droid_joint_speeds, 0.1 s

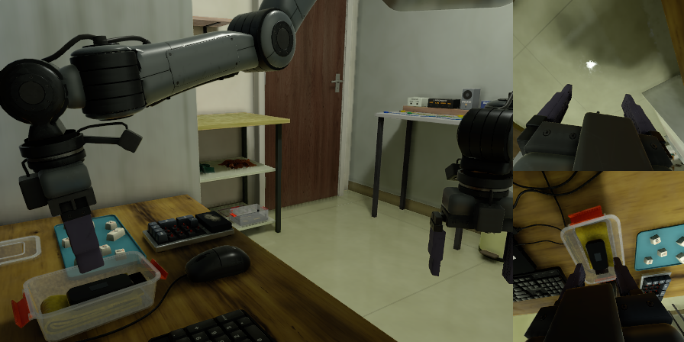R joints 36 17 24 44 25 -91 -10, 520 -533 88, -10 10 -99, -70 -72 0, 54. L joints -1 1 -44 90 8 -88 36, 320 -11 19, 0 0 -100, 0 -100 0, 94. Torso joints 516. Base. Camera 910 -206 308, -94 -23 -24, -23 97 -1

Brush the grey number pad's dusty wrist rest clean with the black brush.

[-0.01, 0.03, 0.01, 0.01, -0.01, -0.02, -0.02, 0.43, 0.00, -0.01, 0.00, -0.01, 0.00, 0.00, 0.00, 0.00, 0.000, 0.000, 0.000, 0.00]
